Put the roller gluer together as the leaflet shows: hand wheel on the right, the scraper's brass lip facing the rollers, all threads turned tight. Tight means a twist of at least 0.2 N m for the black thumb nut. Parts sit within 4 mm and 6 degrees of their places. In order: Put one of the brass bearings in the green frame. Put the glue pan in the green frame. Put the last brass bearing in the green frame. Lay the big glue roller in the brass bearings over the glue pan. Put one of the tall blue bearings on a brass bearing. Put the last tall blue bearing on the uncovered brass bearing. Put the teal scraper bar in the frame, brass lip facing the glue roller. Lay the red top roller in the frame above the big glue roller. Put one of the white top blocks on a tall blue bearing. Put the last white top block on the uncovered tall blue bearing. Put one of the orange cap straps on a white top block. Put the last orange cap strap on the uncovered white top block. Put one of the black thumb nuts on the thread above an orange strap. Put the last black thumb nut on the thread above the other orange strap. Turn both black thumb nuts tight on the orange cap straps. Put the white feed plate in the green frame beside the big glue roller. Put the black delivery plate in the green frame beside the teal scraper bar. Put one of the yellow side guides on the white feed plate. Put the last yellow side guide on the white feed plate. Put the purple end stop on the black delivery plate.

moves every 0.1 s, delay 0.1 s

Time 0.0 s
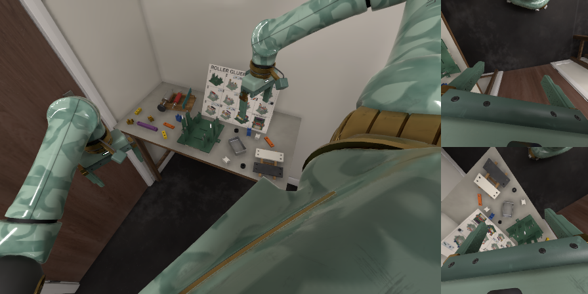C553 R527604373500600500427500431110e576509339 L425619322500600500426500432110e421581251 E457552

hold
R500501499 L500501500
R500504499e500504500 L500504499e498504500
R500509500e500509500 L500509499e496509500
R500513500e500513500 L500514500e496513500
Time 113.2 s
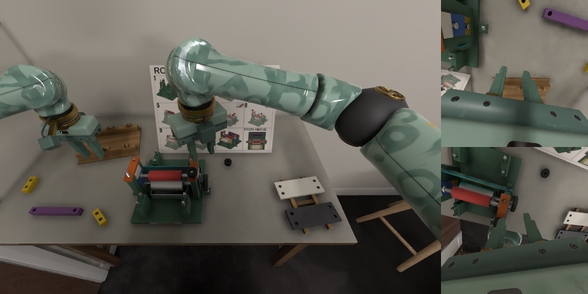C549 R488589324500600500591500542035e556547308 L407604335500600501400500500030e371543272 E500549

R513504499501542500500 L504500500
R513504496500541500500 L519499502500502500500
R512504494499541500500 L537499505500504500500
R511504493500542501500e513492499 L550499508500506500500
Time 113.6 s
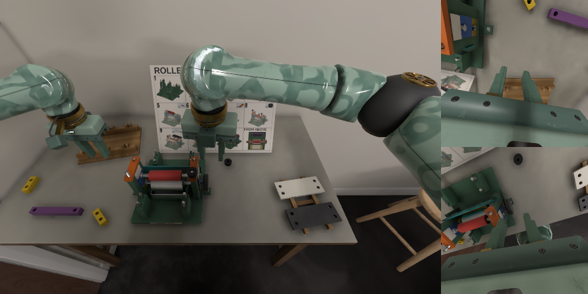C549 R494591324500600501598500480035e563542308 L413604336501600501400501502030e373543274 E500549

R511504492500542500500 L557500508500508500503
R510504491500542500500 L560501508500509500500
R509504490500542500500 L560501508500509500505
R508503490499542500500 L560502509501509500500
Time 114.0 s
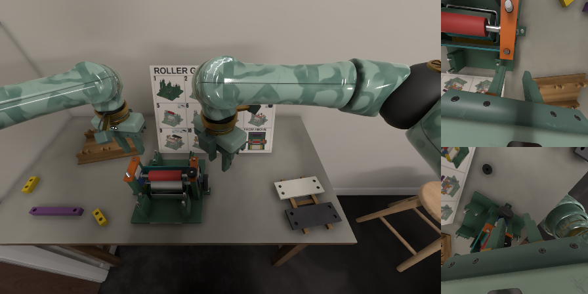C549 R498594320499600502566502425035e569537307 L438604340500600500401500515037e384544288 E500549

R508503490499542500500 L560503509501510500506
R507503489500542500500 L559504508500510500500
R507503488500541500500 L559505508500510499504
R507504487500542500500 L559508509501510499500
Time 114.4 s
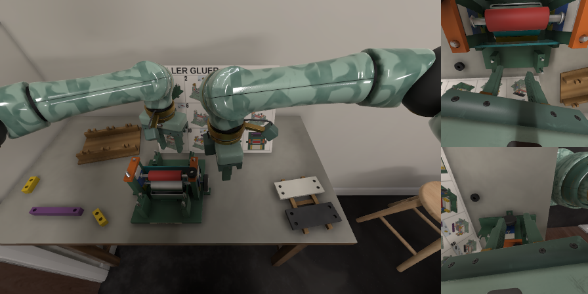C549 R501595315500600501507501400035e572531306 L465606344500600500404500529047e404545301 E500549

R507504487500542500500 L559510509501509500500
R506503487499542500500 L558513509501509500500
R506503487499542501500 L556517508501509499500
R505504487500542500500 L547524507500507499500
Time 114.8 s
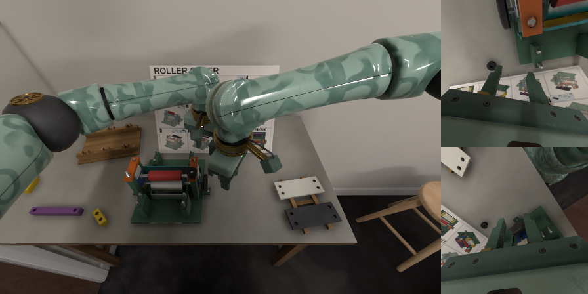C549 R504597310500600501446501416035e573524305 L491611348499600500409499542047e428549307 E500549

R505505486500542500500e499490498 L537528506501506499500
R505506485500541500500 L522526503501504499500
R506507485499541500500 L508521502501503500500
R504508486500540500500 L501511501
